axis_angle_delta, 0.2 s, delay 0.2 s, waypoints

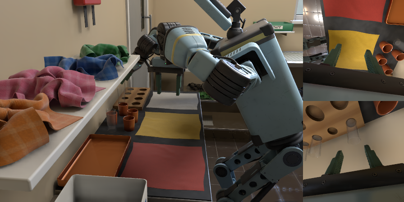R 611 115 142, 57 0 -82, 1 100 0, 54. L 329 371 187, 0 1 -100, 100 1 0, 59. Base. Camera 99 1304 498, 28 -90 -34, -95 -30 -1

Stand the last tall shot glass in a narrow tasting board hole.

right position: 0.0 -0.1 0.0; rotation: -0.04 -0.15 0.99 0.4
left position: 0.0 0.0 0.0
base: -0.3 2.3 12.4
